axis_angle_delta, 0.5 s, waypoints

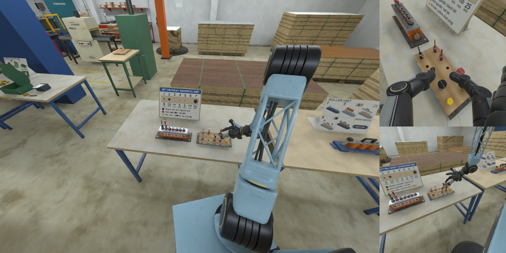R 641 -206 154, 64 41 -66, 57 -82 5, 30, tips 0 -28 175, 30 124 157, 0 25 178, -30 125 157. Camera 20 187 907, 69 -14 -71, -20 -98 0

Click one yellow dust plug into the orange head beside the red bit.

position: -2.3 -5.6 -6.1; rotation: 0.02 -0.02 -1.00 2.4; gripper: 3.0; thumb: 0.0 0.0 0.0; index: 0.0 0.0 0.0; middle: 0.0 0.0 0.0; ring: 0.0 0.0 0.0
